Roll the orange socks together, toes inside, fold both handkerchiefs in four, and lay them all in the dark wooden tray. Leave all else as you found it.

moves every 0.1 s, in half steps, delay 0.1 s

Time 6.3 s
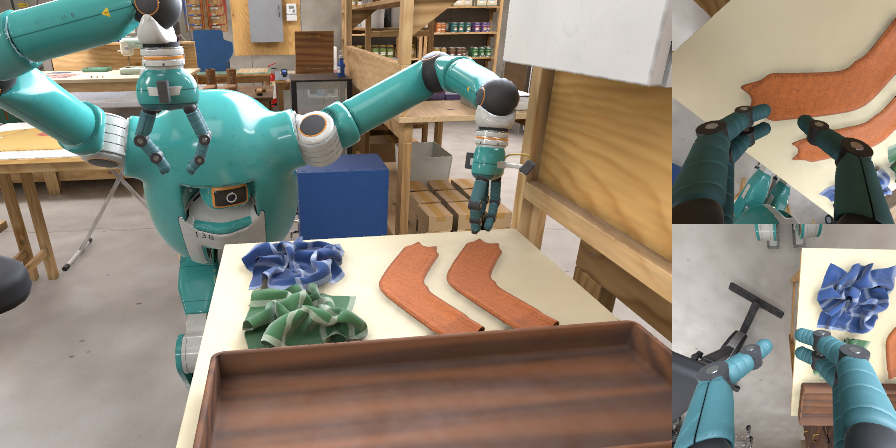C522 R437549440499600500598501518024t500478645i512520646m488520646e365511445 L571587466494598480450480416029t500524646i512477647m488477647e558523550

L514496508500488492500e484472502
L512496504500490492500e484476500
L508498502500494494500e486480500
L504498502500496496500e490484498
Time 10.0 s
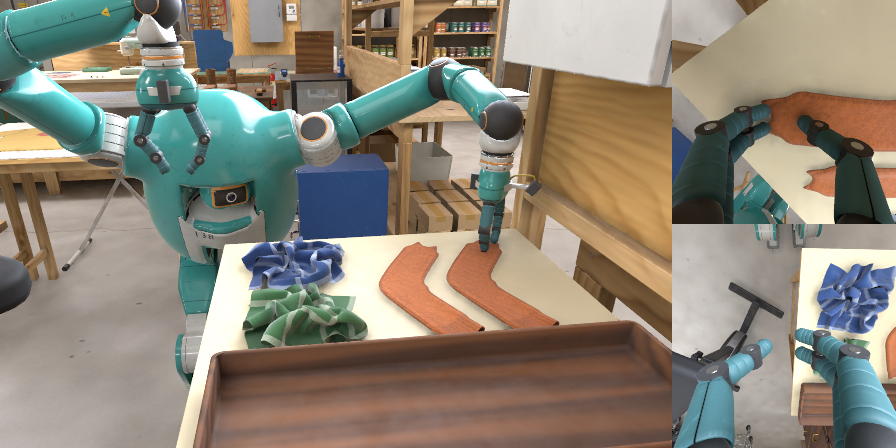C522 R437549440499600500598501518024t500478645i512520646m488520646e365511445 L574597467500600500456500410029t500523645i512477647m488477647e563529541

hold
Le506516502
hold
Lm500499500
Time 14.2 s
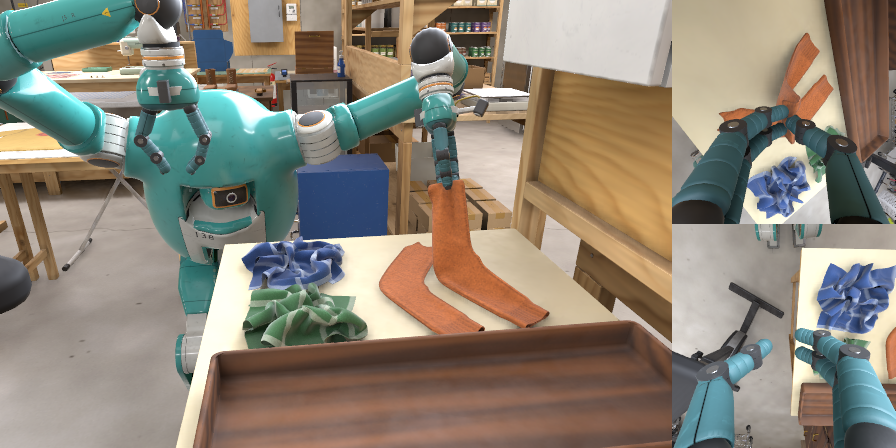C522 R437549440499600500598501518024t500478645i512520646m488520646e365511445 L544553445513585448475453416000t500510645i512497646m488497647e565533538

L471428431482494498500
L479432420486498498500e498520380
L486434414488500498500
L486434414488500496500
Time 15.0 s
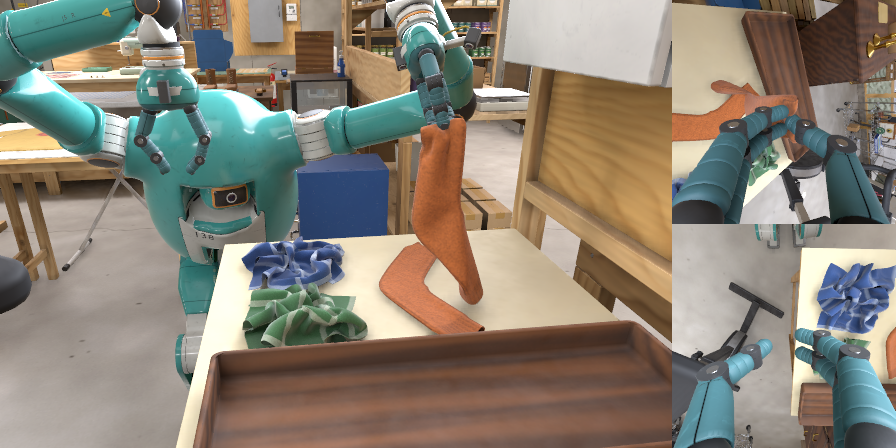C522 R437549440499600500598501518024t500478645i512520646m488520646e365511445 L536524410517573434475439425000t500510645i512497646m488497647e555534492

L502458402494500498500
L508470398
L512478400500498500500
L512482408
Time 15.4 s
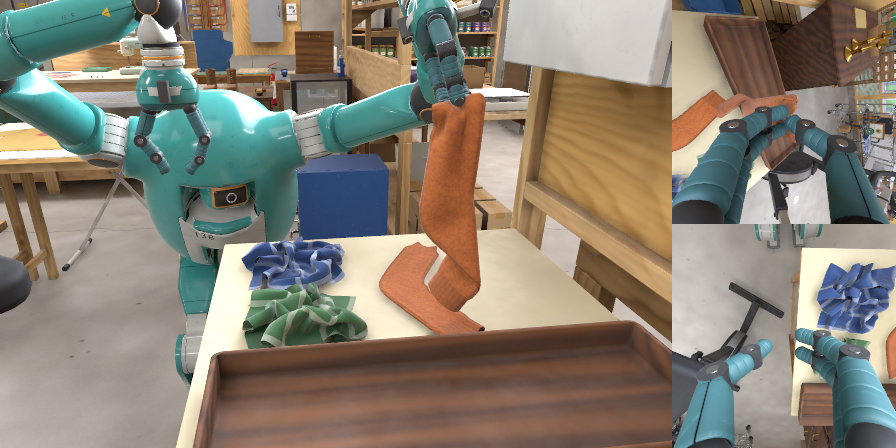C522 R437549440499600500598501518024t500478645i512520646m488520646e365511445 L537517388517573434475438425000t500510645i512497646m488497647e540528477

L511484418
L511488432
L509490448
L507494472
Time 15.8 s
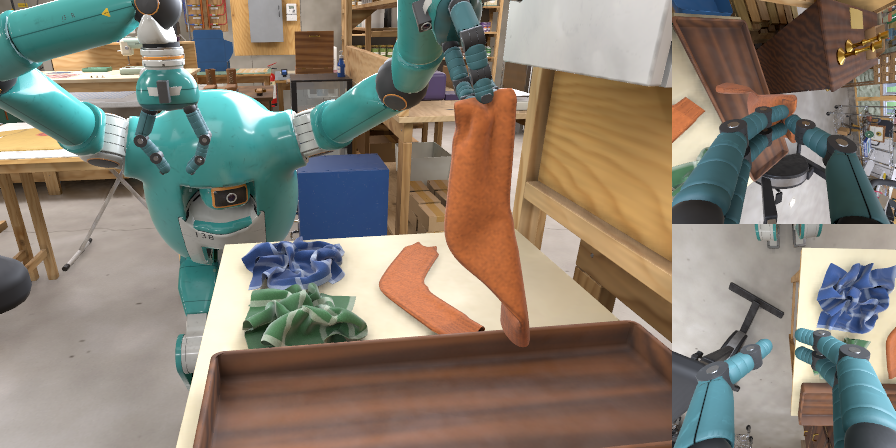C522 R437549440499600500598501518024t500478645i512520646m488520646e365511445 L538515375517573434475439425000t500510645i512497646m488497647e523519469

L504498490500500500500
hold
hold
hold
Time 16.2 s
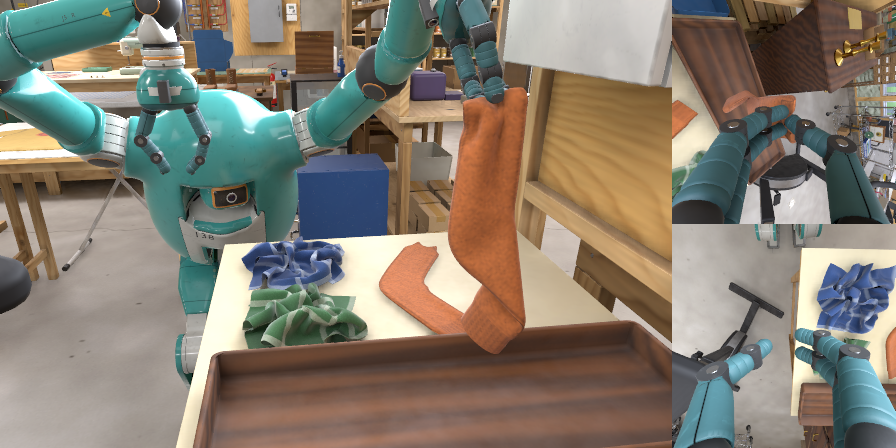C522 R437549440499600500598501518024t500478645i512520646m488520646e365511445 L538514372517574434475439425000t500510645i512497646m488497647e520518469

hold
hold
hold
hold
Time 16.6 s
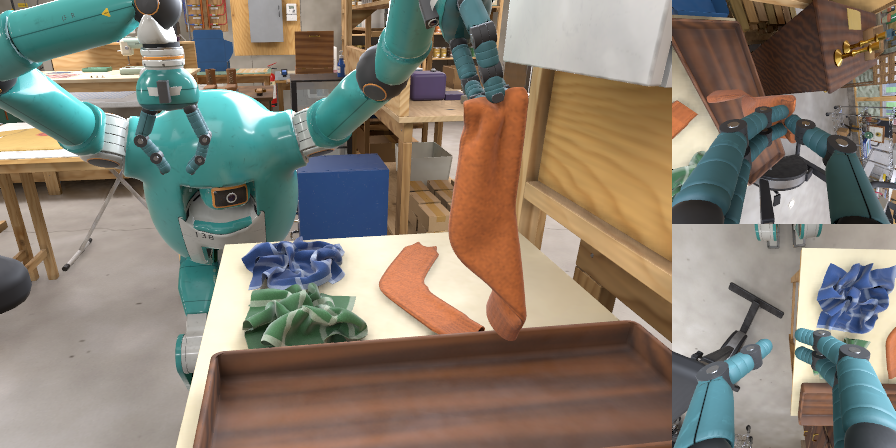C522 R437549440499600500598501518024t500478645i512520646m488520646e365511445 L539514372517573434475439425000t500510645i512497646m488497647e520518469

hold
hold
hold
hold
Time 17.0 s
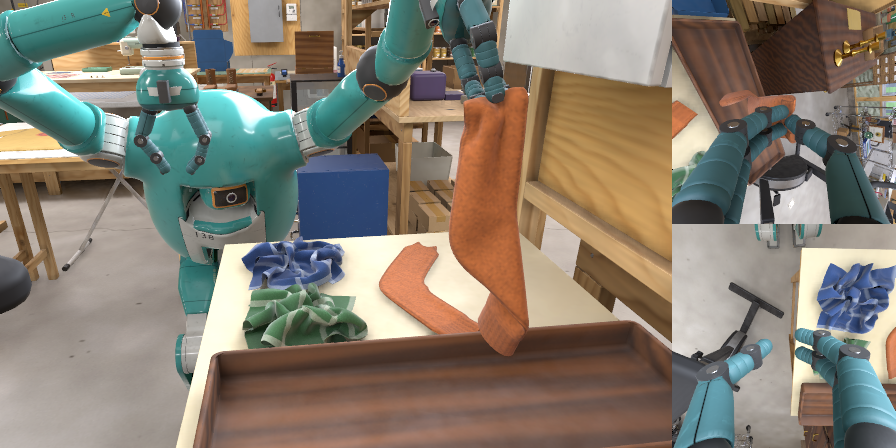C522 R437549440499600500598501518024t500478645i512520646m488520646e365511445 L539514372517573434475439425000t500510645i512497646m488497647e520518469

hold
hold
hold
hold
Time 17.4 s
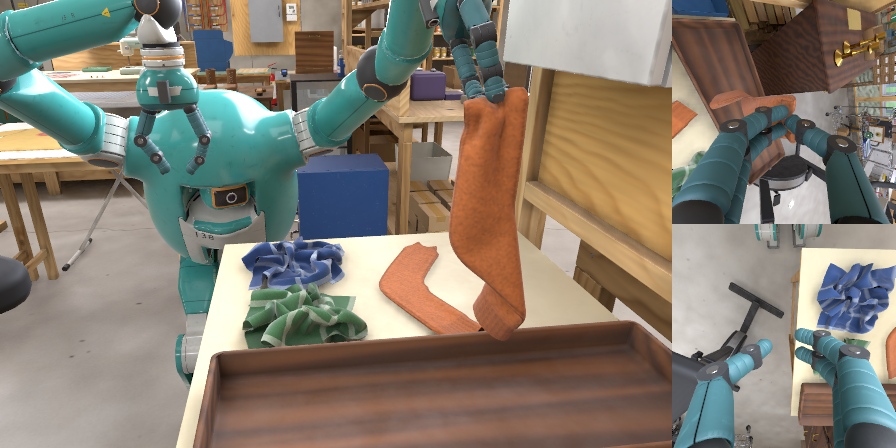C522 R437549440499600500598501518024t500478645i512520646m488520646e365511445 L539514372517573434475439425000t500510645i512497646m488497647e520518469

hold
hold
hold
hold
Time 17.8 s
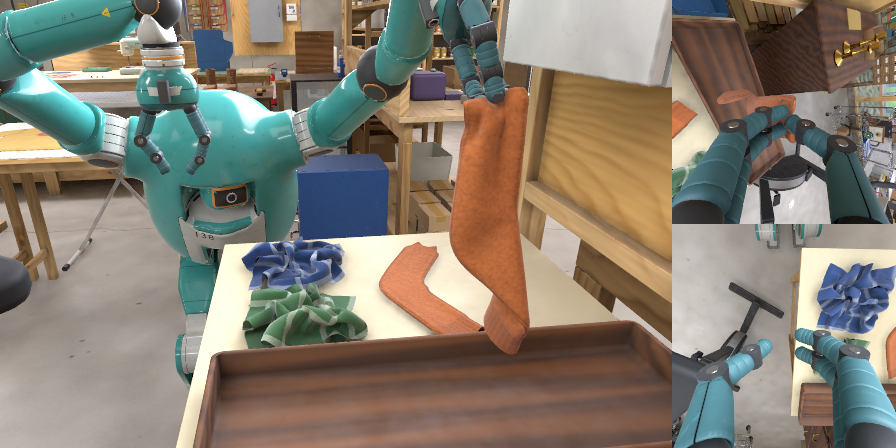C522 R437549440499600500598501518024t500478645i512520646m488520646e365511445 L539514372517573434475439425000t500510645i512497646m488497647e520518469

hold
hold
hold
hold
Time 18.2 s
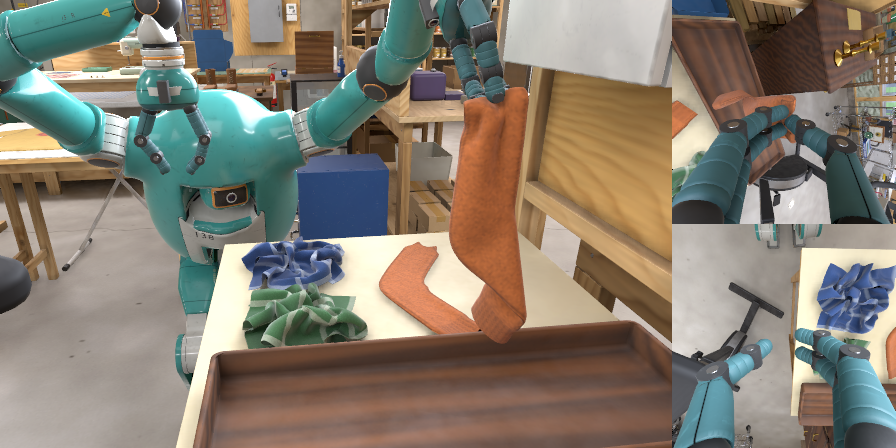C522 R437549440499600500598501518024t500478645i512520646m488520646e365511445 L539514372517573434475439425000t500510645i512497646m488497647e520518469

hold
hold
hold
hold
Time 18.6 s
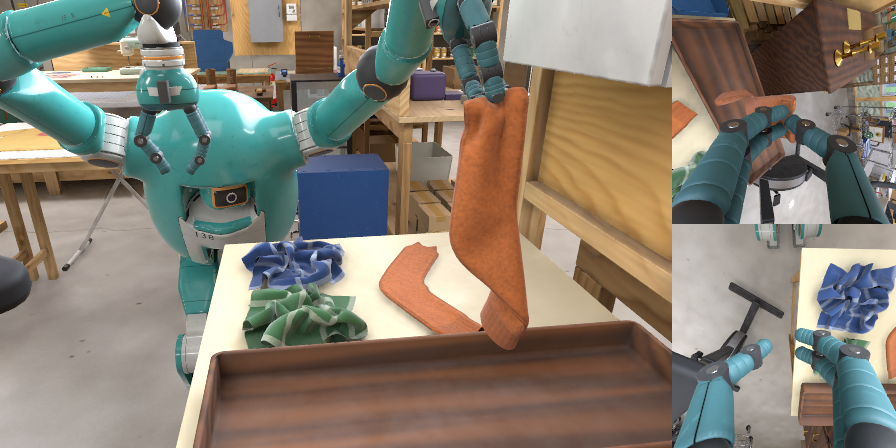C522 R437549440499600500598501518024t500478645i512520646m488520646e365511445 L539514372517573434475439425000t500510645i512497646m488497647e520518469

hold
hold
hold
hold
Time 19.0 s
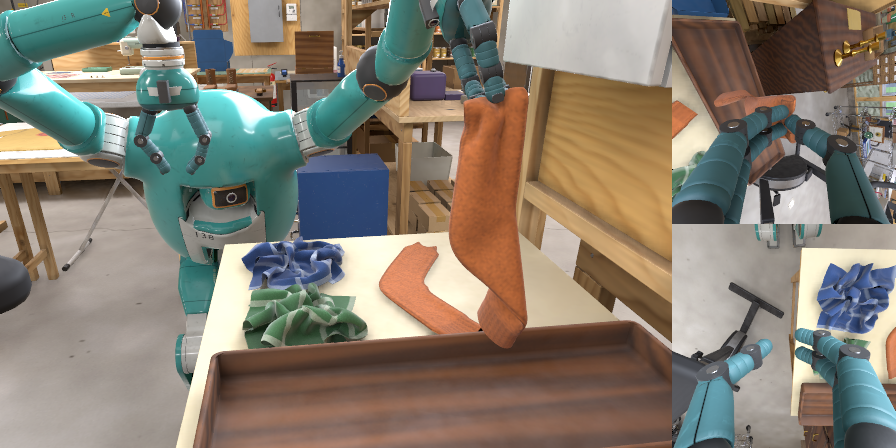C522 R437549440499600500598501518024t500478645i512520646m488520646e365511445 L539514372517573434475439425000t500510645i512497646m488497647e520518469

hold
hold
hold
hold
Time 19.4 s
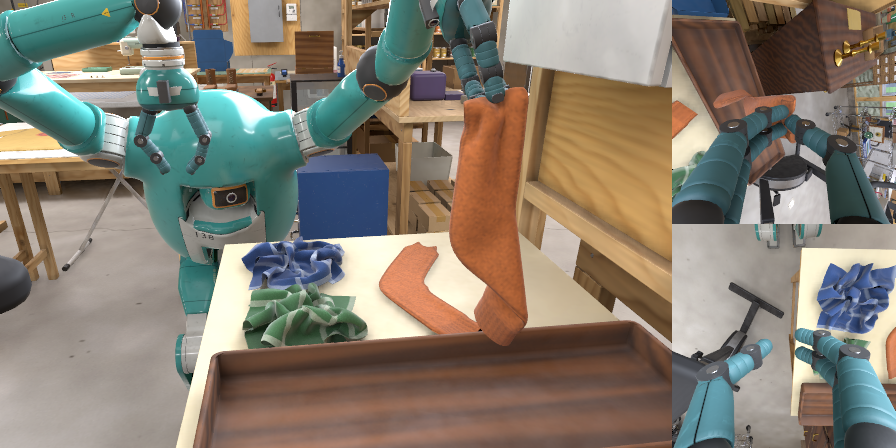C522 R437549440499600500598501518024t500478645i512520646m488520646e365511445 L539514372517573434475439425000t500510645i512497646m488497647e520518469

hold
hold
hold
hold
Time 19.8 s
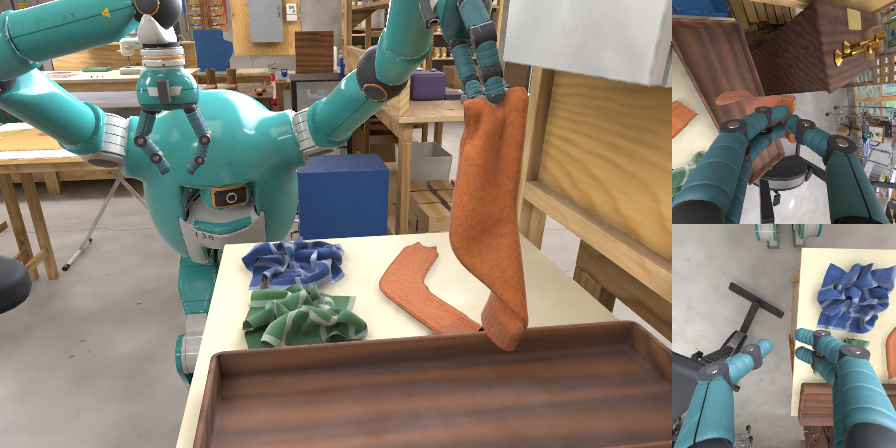C522 R437549440499600500598501518024t500478645i512520646m488520646e365511445 L539514372517573434475439425000t500510645i512497646m488497647e520518469

hold
hold
hold
hold
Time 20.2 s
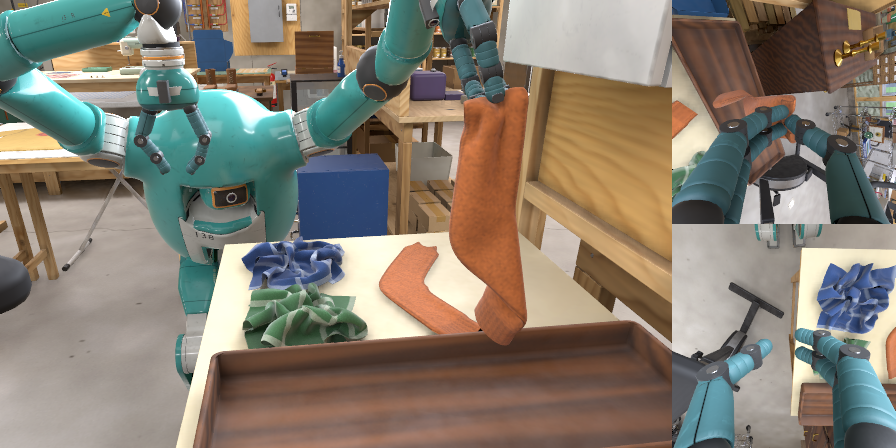C522 R437549440499600500598501518024t500478645i512520646m488520646e365511445 L539514372517573434475439425000t500510645i512497646m488497647e520518469

hold
hold
hold
hold
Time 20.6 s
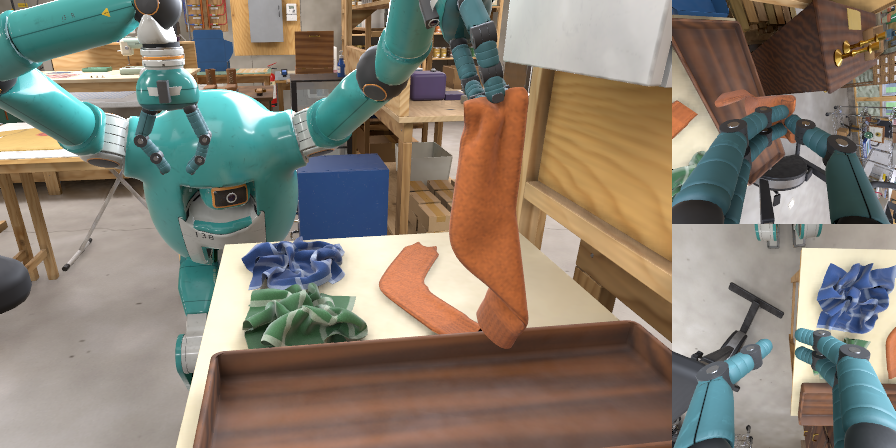C522 R437549440499600500598501518024t500478645i512520646m488520646e365511445 L539514372517573434475439425000t500510645i512497646m488497647e520518469

hold
hold
hold
hold
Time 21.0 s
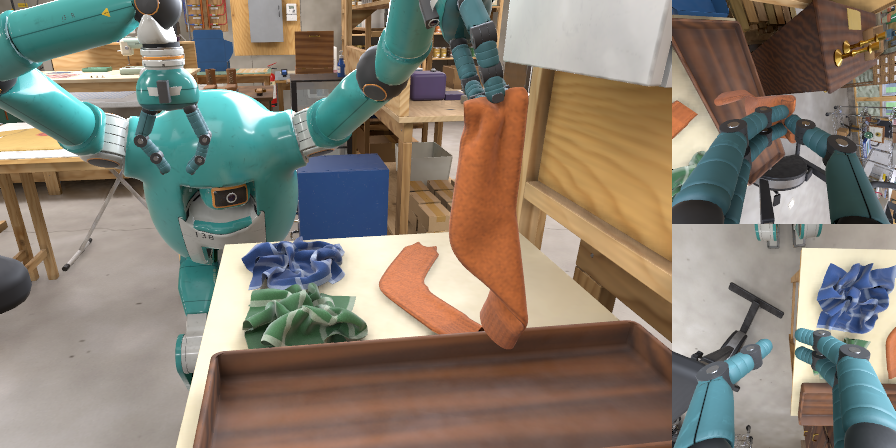C522 R437549440499600500598501518024t500478645i512520646m488520646e365511445 L539514372517573434475439425000t500510645i512497646m488497647e520518469

hold
hold
hold
hold
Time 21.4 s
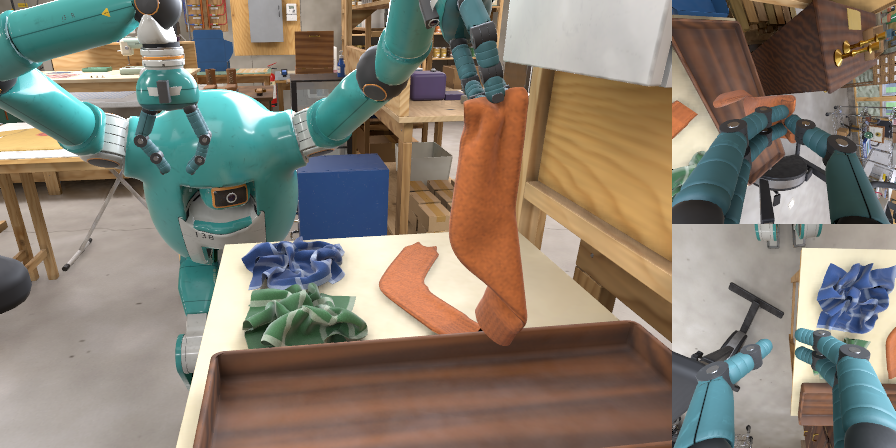C522 R437549440499600500598501518024t500478645i512520646m488520646e365511445 L539514372517573434475439425000t500510645i512497646m488497647e520518469

hold
hold
hold
hold
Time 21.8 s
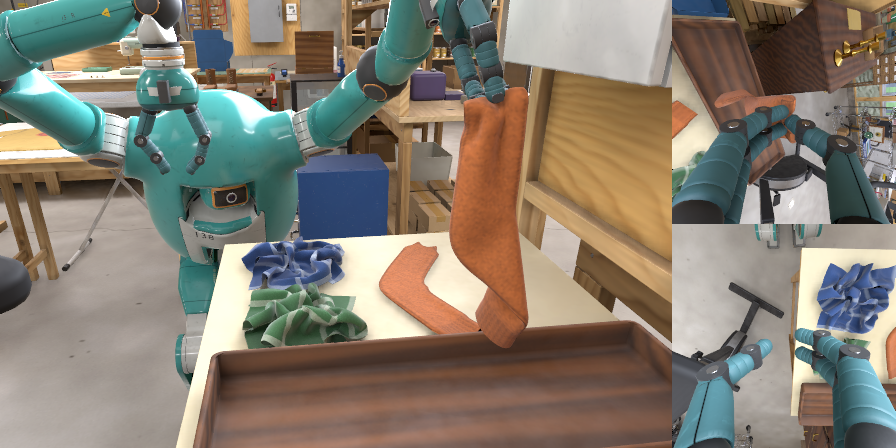C522 R437549440499600500598501518024t500478645i512520646m488520646e365511445 L539514372517573434475439425000t500510645i512497646m488497647e520518469

L500512502502500500500
L498528504506500500500
L498546510512502502500
L494556522518502504500
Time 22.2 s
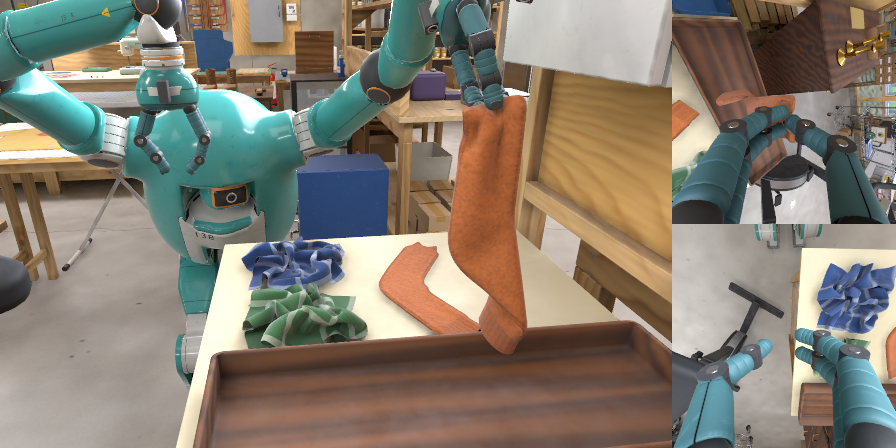C522 R437549440499600500598501518024t500478645i512520646m488520646e365511445 L538518373517575436475441423000t500510645i512497646m488497647e524521469

L491548542520500504500
L487534562520500504500
L485524576520500506500
L483524582520502506500
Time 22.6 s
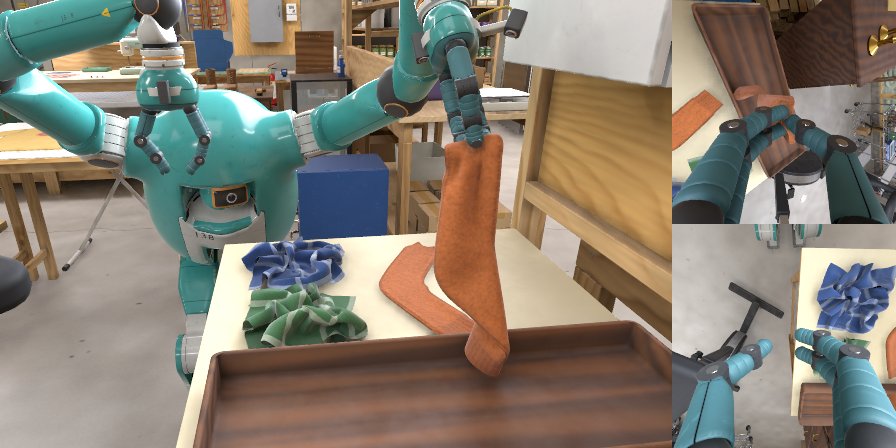C522 R437549440499600500598501518024t500478645i512520646m488520646e365511445 L536528384514584448477451416000t500510645i512497646m488497647e534527472

L483530580520502506500e549512537
L483538578518500504500e553502549
L485546578514500504500e557498561
L485554576512500504500e557500571
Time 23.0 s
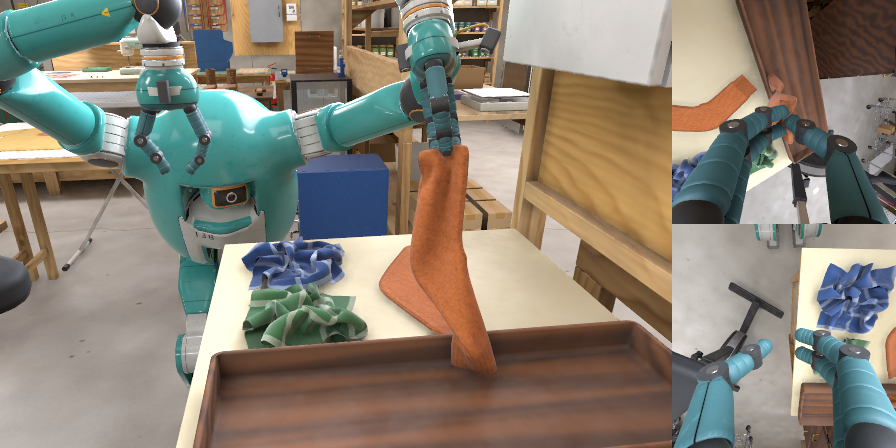C522 R437549440499600500598501518024t500478645i512520646m488520646e365511445 L532536403511591459477462410000t500510645i512497646m488497647e546529482

L487558574508500504500e553510567
L489560572
L491564572
L491562572
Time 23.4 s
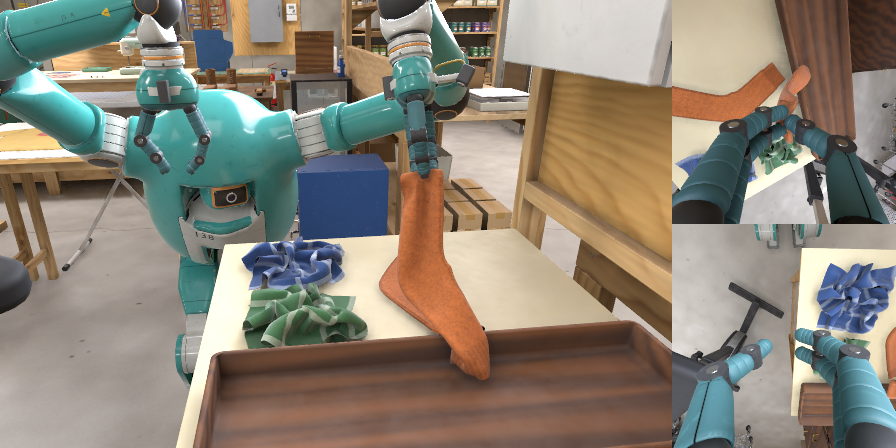C522 R437549440499600500598501518024t500478645i512520646m488520646e365511445 L530549419511592462478465409000t500510645i512497646m488497647e557533497

L493560570502504504500
L497560564502508508500
L511556554504520514500
L525548544504530522500
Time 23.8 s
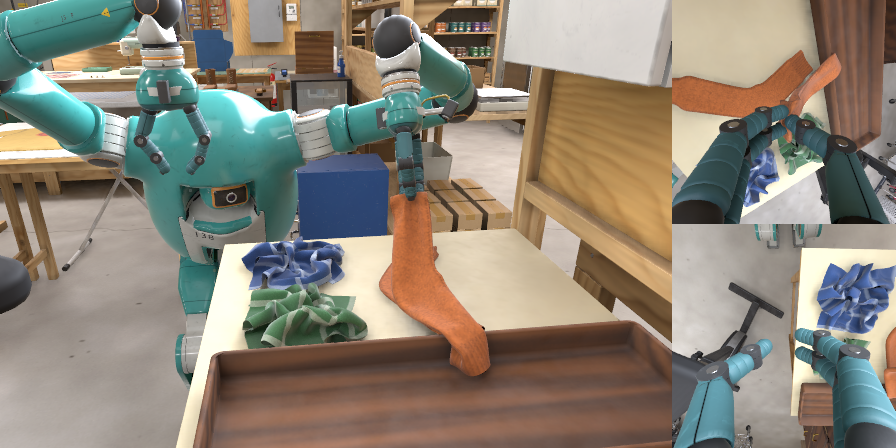C522 R437549440499600500598501518024t500478645i512520646m488520646e365511445 L530562433503593462473464411000t500510645i512497646m488497647e564536514

L529542547502530524500
L523542552502524518500
L515544560502514510500
L509548564
